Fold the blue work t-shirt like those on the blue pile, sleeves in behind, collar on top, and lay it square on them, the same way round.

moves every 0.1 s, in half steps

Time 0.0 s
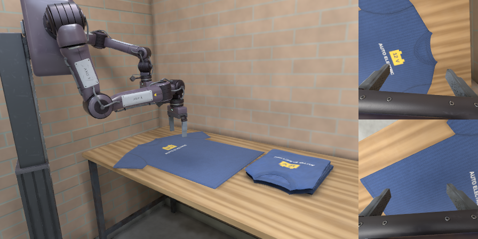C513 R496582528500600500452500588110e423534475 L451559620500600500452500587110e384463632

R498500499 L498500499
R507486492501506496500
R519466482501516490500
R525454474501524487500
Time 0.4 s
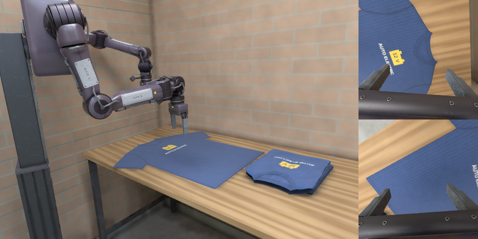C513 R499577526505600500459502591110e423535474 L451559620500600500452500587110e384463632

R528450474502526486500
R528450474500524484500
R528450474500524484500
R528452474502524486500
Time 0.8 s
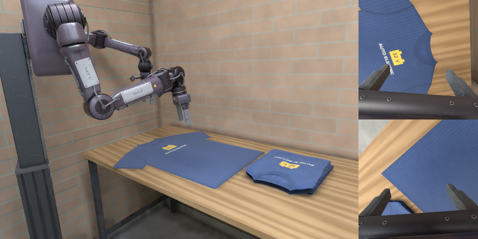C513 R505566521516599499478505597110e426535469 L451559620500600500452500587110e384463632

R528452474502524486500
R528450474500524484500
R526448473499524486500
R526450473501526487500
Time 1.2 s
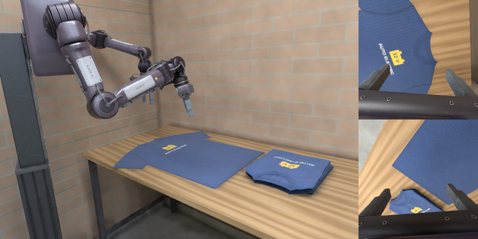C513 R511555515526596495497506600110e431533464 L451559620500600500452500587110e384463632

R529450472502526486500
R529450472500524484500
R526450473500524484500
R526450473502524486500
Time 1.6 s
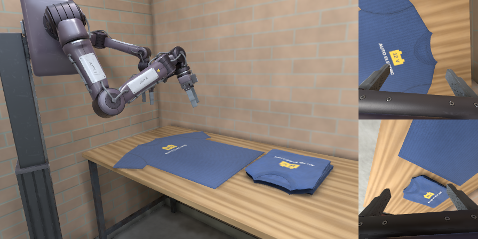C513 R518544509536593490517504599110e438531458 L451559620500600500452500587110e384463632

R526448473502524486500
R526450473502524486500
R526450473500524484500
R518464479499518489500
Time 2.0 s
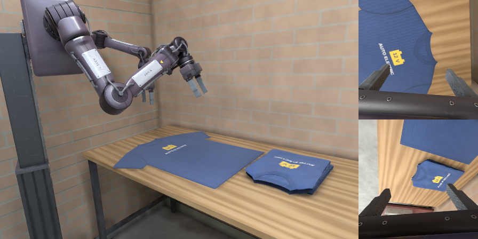C513 R524533504544588484535500594110e445527454 L451559620500600500452500587110e384463632

R506484490
hold
hold
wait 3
R497500497
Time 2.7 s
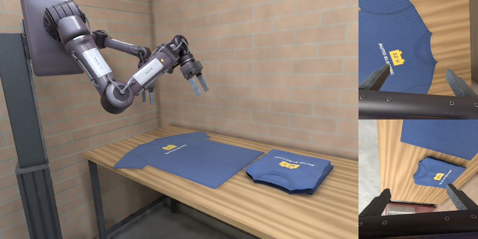C513 R525532503544588483536500593110e447526453 L451559620500600500452500587110e384463632

hold
hold
hold
hold
R505494504498496496500
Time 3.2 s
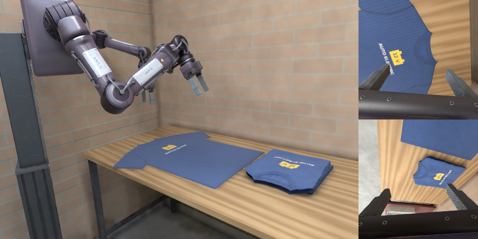C513 R525532503544588483535500593110e447526453 L451559620500600500452500587110e384463632

R511484512496492489500
R520474520494486482500
R526466531490478475500
R530460539489472470500
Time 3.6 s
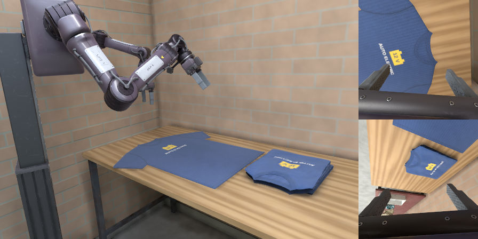C513 R530525509560579485523502597110e451522450 L451559620500600500452500587110e384463632

R529458546486468467500
R524460555483462464500
R517466560482456466500
R508480558479450469500
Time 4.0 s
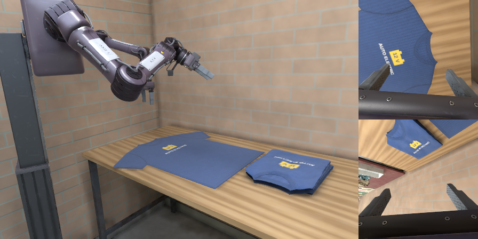C513 R535517521580559497494512599110e460513443 L451559620500600500452500587110e384463632

R498500551475448473500
R487522539475446481500e528436450
R479548521472446489500e523428446
R471574494470450501500e514426444
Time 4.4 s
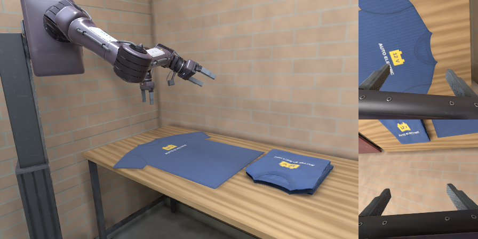C513 R532525528584551519460535585110e466499432 L451559620500600500452500587110e384463632

R466594463467456511500e504428443
R458608429466462521500e494428442
R447616399469472529500e486428440
R438616373470480538500e478434443
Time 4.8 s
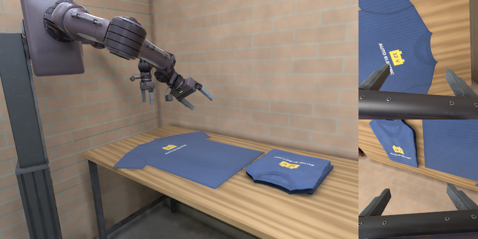C513 R522549511568570524434543561110e465482418 L451559620500600500452500587110e384463632

R429610353472488542500e469438447
R418598344475498544500e464448453
R407582345479504548500e460454455
R398566356483510547500e461460463
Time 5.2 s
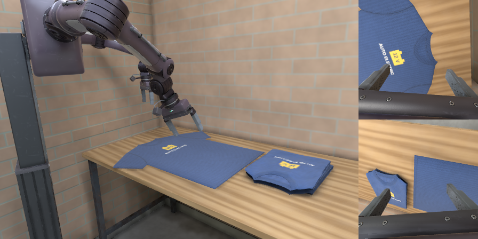C513 R504569477539591511420527554110e457470406 L451559620500600500452500587110e384463632

R394550371486514544500
R397538390490516542500
R403528408494516537500
R414518428495514530500
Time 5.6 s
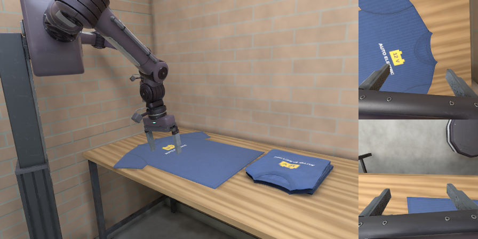C513 R482577453511599502422508562110e447463399 L451559620500600500452500587110e384463632

R430510450496512523500
R448506468498508517500
R470504482498504511500
R488502492499502504500
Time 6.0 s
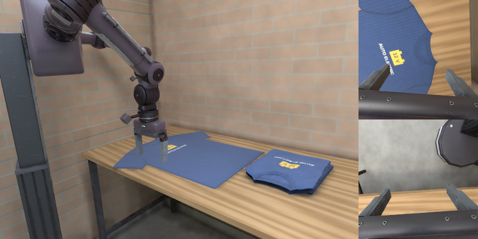C513 R473578447500600500425500566110e444461397 L451559620500600500452500587110e384463632

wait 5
R499500502
hold
R499500502
hold
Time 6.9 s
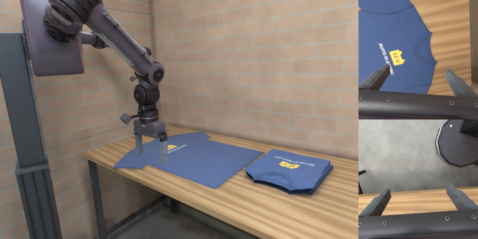C513 R473578447500600500425500566110e444461397 L451559620500600500452500587110e384463632

hold
B501498502
B504491508
L498500499 B510480516
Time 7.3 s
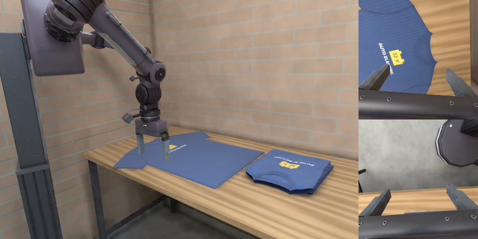C513 R475577448500600500424500565110e446461397 L451559620500600500450500587110e384463631

B516470525
B520461533
B524454539
B526449542
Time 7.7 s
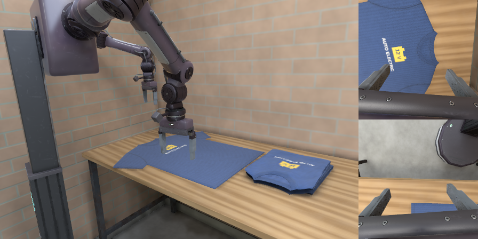C513 R499578449500600500418500557110e472461395 L456559617500600500441500581110e388463622

B528448544
B528448545
B527450543
B524455539
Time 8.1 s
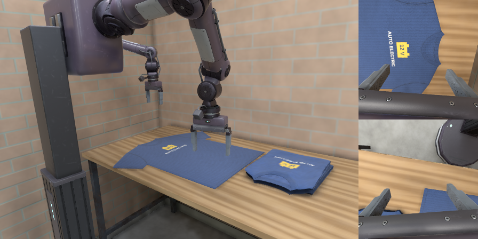C513 R527578453500600500411500545110e508461397 L463559615500600500431500572110e394463610

B520461533
B515469526
B510479518
B505490510
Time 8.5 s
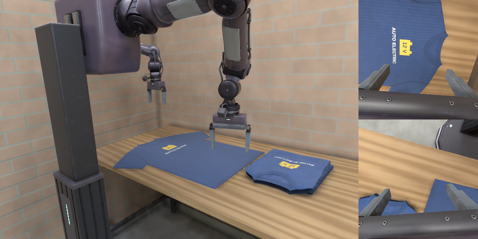C513 R542578457500600500408500539110e530461400 L466559613500600500426500567110e398463603

hold
hold
hold
hold
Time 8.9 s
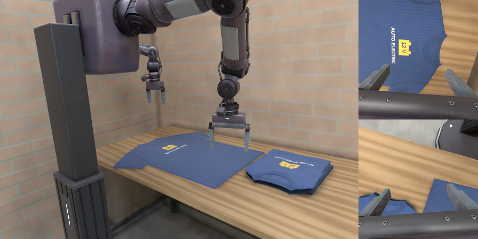C513 R541578458500600500408500539110e530461401 L465559614500600500426500567110e398463603

hold
hold
hold
hold
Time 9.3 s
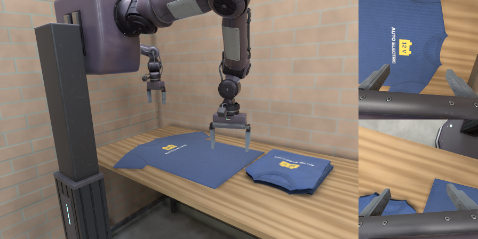C513 R542578458500600500408500539110e531461401 L465559614500600500426500567110e398463603

R498502499 L497502500
R498512499e502512501 L498512499e503512500
R498528499e502528501 L498528499e503528500
R498542499e503540503 L498542499e503540500
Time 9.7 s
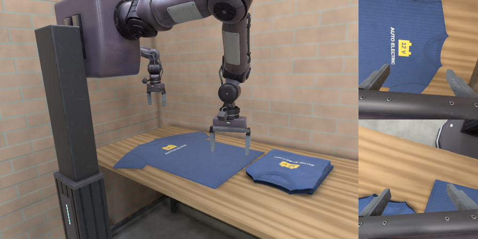C513 R542582458500600500408500539110e531464401 L465564614500600500426500567110e398466603

R497548500e505544504 L498548499e503544500
R497544500e503544503 L498544499e503542500
R498538499e500542500 L498538499e500540500
R497530497e495538496 L498530499e497538500
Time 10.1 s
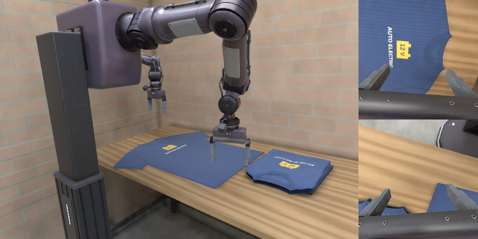C513 R542592458500600500408500539110e531473401 L465574614500600500426500567110e399475603

R497516497e495520496
Re498506499 L497502500
hold
hold
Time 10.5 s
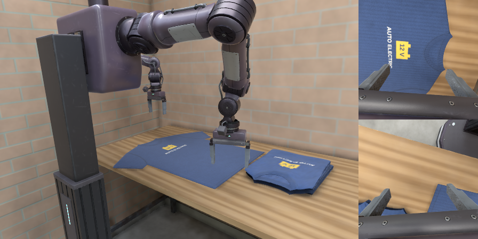C513 R542593457500600500408500539110e530476401 L465574614500600500426500567110e398478603

hold
R500502516500490500496 L484506494500512500496
R499502528500480500491 L469510489500524500491
R498502536500476500500 L462514489500530500500
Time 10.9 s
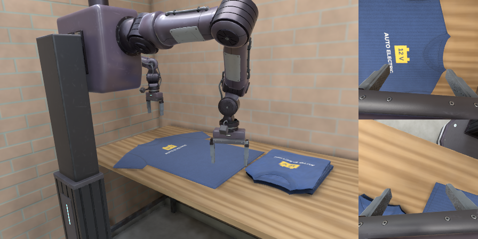C513 R542593462500600500404500529101e532478403 L461576613500600500434500575108e395478603

R497504537500474500489 L462516489500532500486
R497508540500472500500 L461518487500534500500
R500510540500472500495 L462520486500534500495
R500510540500472500500 L459522486500536500500
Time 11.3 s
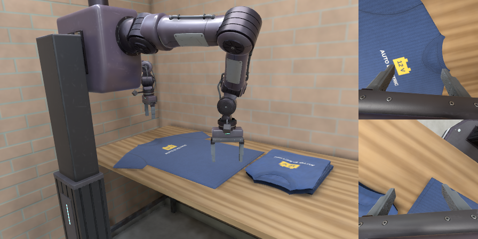C513 R542595471499600500400499508090e537483409 L453580610500600500456500590091e388478603

R497510540500470500495 L459524486500536500495
R497512540501470498500 L461524487500536500500e476498497
R500514540501472498496 L462526489500536500495e479498497
R501516538500472500500 L464528487500536500500e474502496
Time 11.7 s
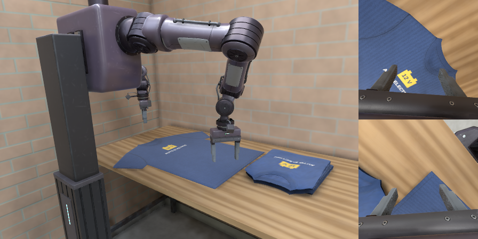C513 R542597480500600500401500486081e541487416 L445585607500600500483500599081e383478602

R500518537500470500496 L464532487500536500496e474506496
R498518536500472500500 L468532488500536500500e484508497
R498520533500472500496 L469534489500536500497e489504498
R501520530500472500500e513514537 L472534489500534500500
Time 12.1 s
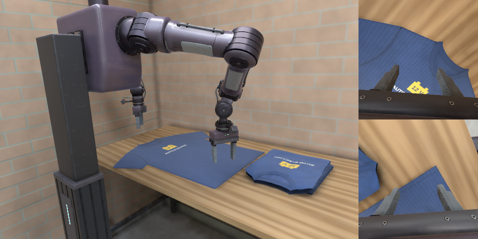C513 R542602488499600500407499464073e544492424 L438593605499600500511500599074e379480602

R501522527501474498500e511512536 L475534489500532500497
R501520527501476498500 L478536489500532500500e487518497
R499522523500476500496 L481536491501530498500e485524495
R500522521500478500500 L482536493500528500500
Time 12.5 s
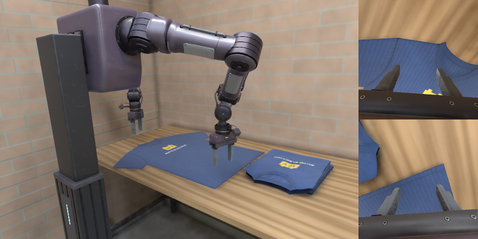C513 R542606493500600500415500447069e546495431 L434601603500600500534500594071e376484601

R501522517500480500500 L487536494500528500497
R503522515500480500500 L490536494500526500500
R501526514500480500500 L491538495500524500500
R499528513501482498500 L491540495500522500500
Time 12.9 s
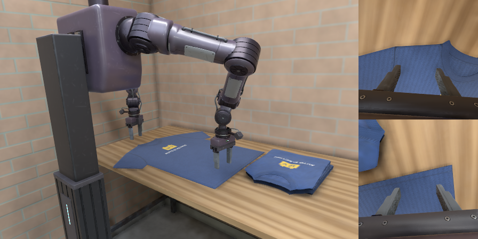C513 R543612497500600500424499435069e546498437 L432609602499600500552501586068e378487601

R499528510501484498497 L491538495501520498500
R499528507500486500500 L493536496501518498500e500530494
R500526506500488500500 L495536496500516500500e498534493
R500524506500490500500 L494536498500514500500e508524497
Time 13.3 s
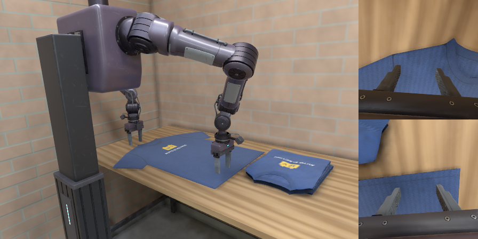C513 R543618499500600500431500427066e546501441 L430617601500600500563500578068e379493600

R502522504500490500500 L498530499500512500500
R500514503 L500518497
L498506499500502500500
hold
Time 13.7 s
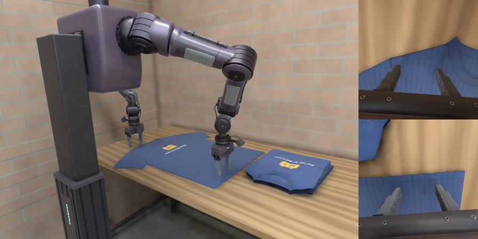C513 R543620500500600500434499425066e546503443 L430620601499600500566501575068e381495600

hold
hold
hold
R500510497501500498500 L499508502
R501518496 L499516504500500497500
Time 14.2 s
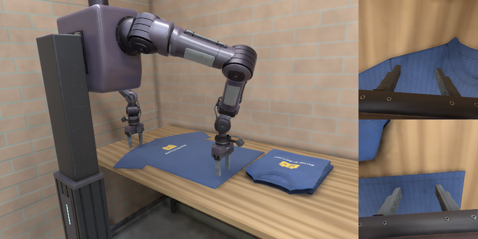C513 R543621500500600500434500425066e546503443 L430621602500600500566500575068e382495600

R500520497 L497518503
R500518500 L497518503
R500514500 L497516503
R498512499 L499512502
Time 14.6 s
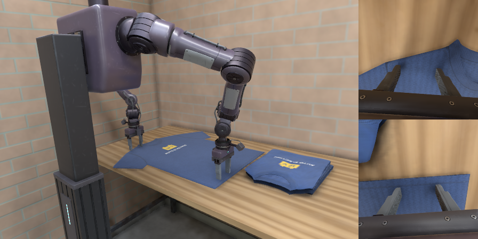C513 R544625499500600500434500425066e545505444 L430625603501600500566500575068e383497600

R498512496 L498510499
R498510496 L498508499
R498508499 L498508499
R499506502 L500506497
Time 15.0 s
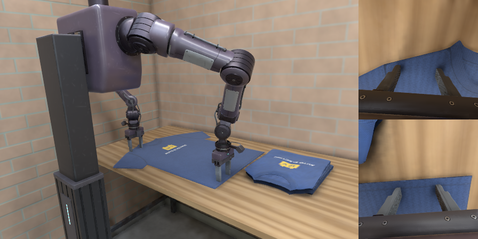C513 R544627499500600500434500425066e545506445 L430627603501600500566500575068e383498599

L500504497500500500497
L498502499500500500496
L498502499500500500508
hold
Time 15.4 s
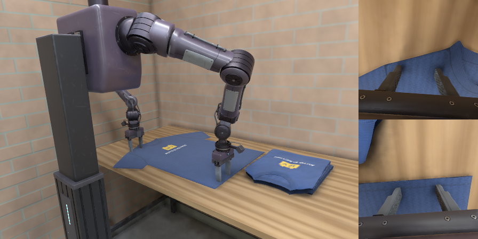C513 R544627499500600500434500425066e545506445 L430627603501600500566500575064e384499599

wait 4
R498504499
R498506499500500500492 L498504499500500500493
hold
hold
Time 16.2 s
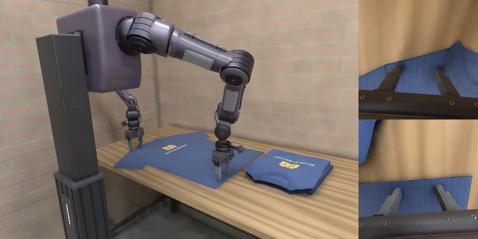C513 R544627499500600500434500425066e545506445 L430627603501600500566500575066e384499599

L498504499500500500504
R498506499
hold
R498506499500500500494 L497504500502500501494
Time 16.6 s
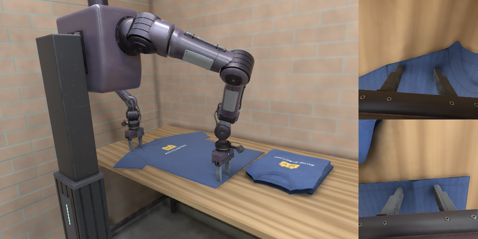C513 R544627499500600500434500425054e545506445 L430627603501600500566500575060e384499599

hold
hold
hold
hold
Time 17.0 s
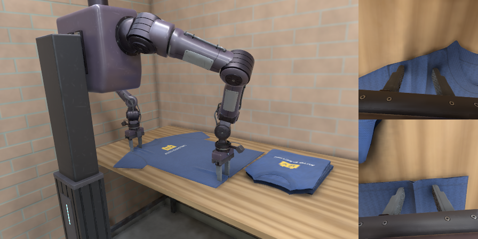C513 R544627499500600500434500425053e545506445 L430627603500600500566500575054e384499599

hold
R498506499500500500494 L498504499500500500493
hold
R498506499500500500494
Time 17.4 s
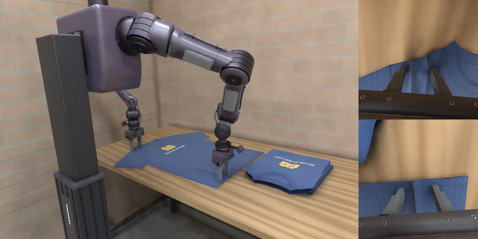C513 R544627499500600500434500425048e545506445 L430627603501600500566500575047e384499599

hold
R500506497500500500493 L497504500500500500494
hold
hold
